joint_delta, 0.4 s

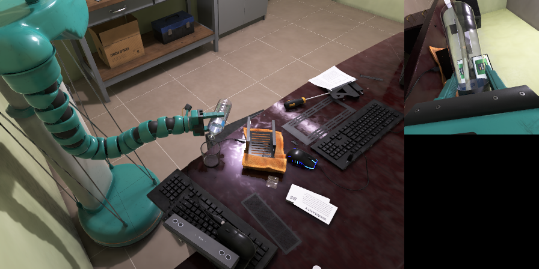R joints -21 -1 -8 31 -14 -11 85, 662 5 135, 98 21 0, 0 1 100, 58. Torso joints 598. Camera 751 -797 929, -14 66 -73, 99 14 -7

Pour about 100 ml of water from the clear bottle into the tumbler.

R510499491497521510509497
